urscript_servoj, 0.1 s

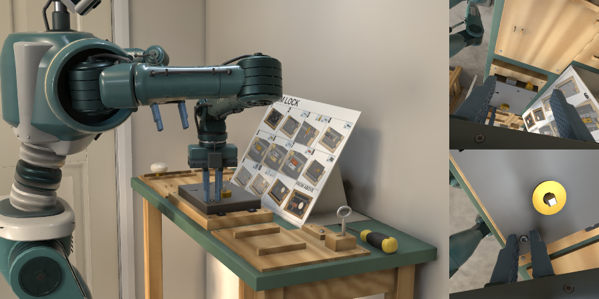R joints 94 29 -109 119 -95 72 -167, 351 -74 56, 0 1 -100, 97 -23 0, 15. L joints 99 84 -98 118 -66 72 129, 374 284 169, 6 -48 -88, 99 14 -1, 69. Torso joints 433. Base. Camera -223 -1514 477, 38 90 -20, 92 -39 0
servoj([1.6444, 0.5031, -1.9098, 2.0687, -1.6603, 1.2641, -2.9163]) # right
rq_move(220) # right
servoj([1.7319, 1.4664, -1.7026, 2.0675, -1.1586, 1.2610, 2.2590]) # left
rq_move(96) # left
set_torso([0.433])
set_base([0.000, 0.000, 0.0000])

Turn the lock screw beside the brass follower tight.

servoj([1.6441, 0.5031, -1.9096, 2.0686, -1.6601, 1.2640, -2.9182]) # right
rq_move(251) # right
